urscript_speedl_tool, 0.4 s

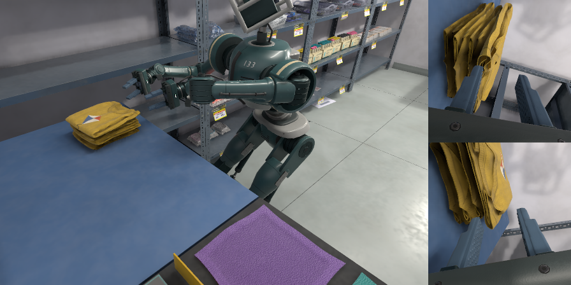R -379 516 1163, -47 14 -87, -10 -99 -10, 43. L -262 512 1049, -84 13 -52, -9 -99 -9, 41. Base. Camera 1416, 0 56 83, 100 0 0

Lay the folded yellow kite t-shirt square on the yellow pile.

speedl(in_tool([0.055, 0.096, -0.017, -0.02, 0.00, 0.01]), a=5) # right
rq_move(103) # right
speedl(in_tool([0.052, 0.096, -0.042, 0.01, -0.01, 0.00]), a=5) # left
rq_move(103) # left
set_base([0.000, 0.000, 0.000])
